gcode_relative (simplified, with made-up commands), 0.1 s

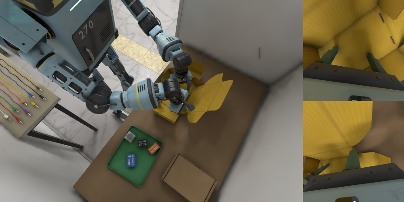R 603 -94 90, 37 7 -92, -7 -99 -11, 0. L 532 39 17, 17 -21 -96, -79 -61 0, 90. Base. Camera 608 -405 876, -21 33 -92, 89 46 -4

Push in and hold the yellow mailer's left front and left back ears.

T1 G91 G1 X-9.5 Y1.1 Z-0.7 A0.0 B0.0 C0.0 S0.3
T2 G91 G1 X0.0 Y0.0 Z0.0 A0.0 B0.0 C0.0 S90.4
